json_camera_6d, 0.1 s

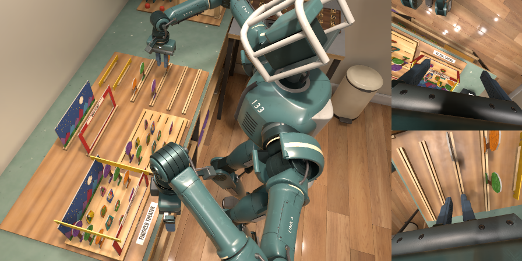R -144 -291 1314, -4 59 81, -96 -23 13, 19. L -58 181 751, -4 58 81, -1 81 -58, 110. Base. Camera 1046, 4 -58 -81
{"right": {"position": [-0.144, -0.291, 1.314], "rotation": [-0.264, 0.774, -0.576, -0.964, -0.234, 0.127], "gripper": 0.019}, "left": {"position": [-0.058, 0.181, 0.751], "rotation": [0.999, 0.030, 0.023, -0.011, 0.813, -0.582], "gripper": 0.110}, "base": [0.000, 0.000, 0.000]}

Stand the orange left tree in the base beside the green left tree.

{"right": {"position": [-0.136, -0.331, 1.350], "rotation": [-0.264, 0.776, -0.572, -0.964, -0.235, 0.126], "gripper": 0.019}, "left": {"position": [-0.058, 0.181, 0.751], "rotation": [0.999, 0.030, 0.023, -0.011, 0.813, -0.582], "gripper": 0.110}, "base": [0.000, 0.000, 0.000]}
